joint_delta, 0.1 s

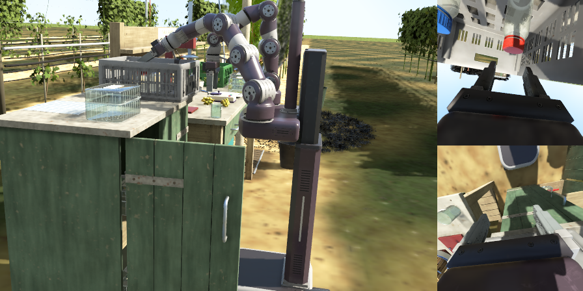R joints -13 2 -8 132 0 53 13, 318 -130 510, 0 0 -100, 0 100 0, 94. L joints -34 33 -2 77 122 -40 -102, 632 -49 623, 82 10 -56, -13 99 -1, 58. Torso joints 694. Camera -126 1948 792, 18 -95 -26, -98 -20 4

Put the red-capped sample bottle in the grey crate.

L492491467465567449412500
